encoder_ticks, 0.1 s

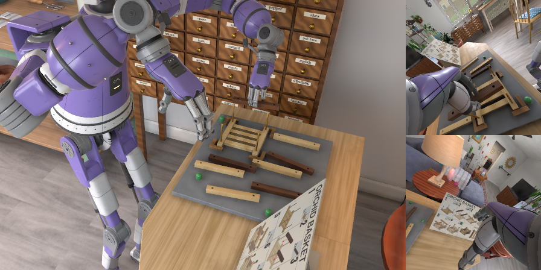R joints 111 51 -60 103 -106 100 -134, 491 -219 434, 0 0 -100, 100 0 0, 96, tips 15 -12 123, 21 106 124, 4 106 125, -13 107 122. L joints 61 84 -60 108 114 -57 -58, 374 311 145, 1 0 -100, -34 94 0, 13, tips 15 -31 124, 24 -59 125, 7 -59 125, -11 -44 55. Torso joints 515. Base. Camera 903 -742 927, -45 64 -63, 81 59 3
3308,2627,1370,3218,839,3187,520,96,15,-12,123,21,106,124,4,106,125,-13,107,122,2747,3001,1369,3274,3340,1400,1383,13,15,-31,124,24,-59,125,7,-59,125,-11,-44,55,515,0,0,2048

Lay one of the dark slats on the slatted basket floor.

3308,2626,1369,3218,838,3187,520,96,15,-12,123,21,106,124,4,106,125,-13,107,122,2739,3010,1371,3277,3374,1363,1318,0,17,-47,120,23,-52,123,6,-52,122,-11,-44,55,515,0,0,2048
